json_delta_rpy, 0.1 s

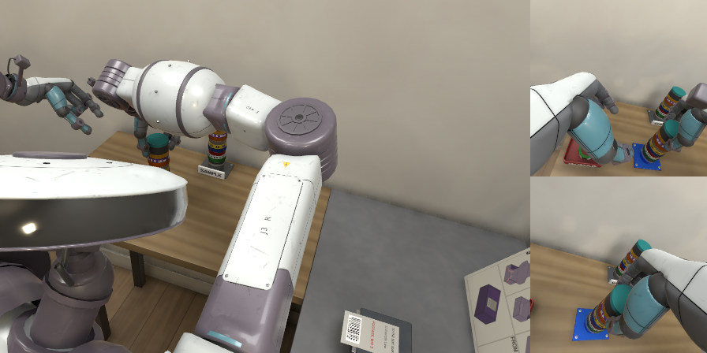R 654 363 173, 0 3 -100, 99 -11 0, 49, tips 22 21 153, 30 90 155, 6 90 154. L 567 508 231, 36 -61 -71, -84 -54 4, 44, tips 22 -14 153, 21 -102 155, 8 -54 92. Camera 16 -301 792, 71 36 -61, 53 -84 12

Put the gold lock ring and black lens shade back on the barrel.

{"right": {"position": {"x": -0.2, "y": -0.5, "z": 0.0}, "rotation": {"roll": -0.1, "pitch": 0.2, "yaw": -10.3}, "grip": 0.29}}
